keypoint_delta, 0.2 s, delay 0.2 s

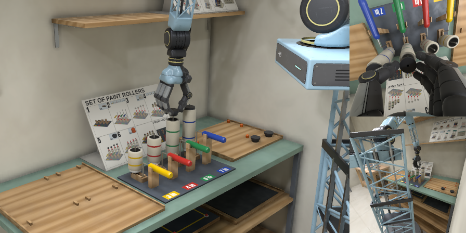R 3 506 1631, -3 100 -2, -86 -4 -51, 42, tips 0 -33 176, 30 28 178, 0 32 179, -30 27 177. Base. Camera 750, 0 32 95, 100 -1 0

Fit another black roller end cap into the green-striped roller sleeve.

R500510499486499493512500508t500503499i500501500m500494499r500500500 B500500500
